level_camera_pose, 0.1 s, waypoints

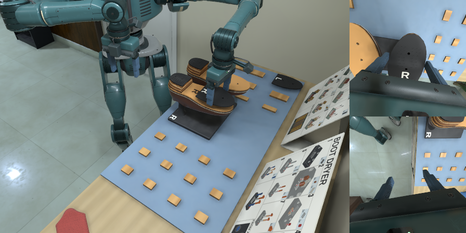R -170 506 743, 0 100 0, 93 0 -38, 78. L 151 590 717, 0 100 -1, -63 -1 -77, 95. Base. Camera 786, 0 70 72, 100 0 0
R457627436500600500593500462078 L538648429500600499437499423095 B500500500

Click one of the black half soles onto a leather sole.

R458627436500600500593500463078 L538651429500600500437500423085
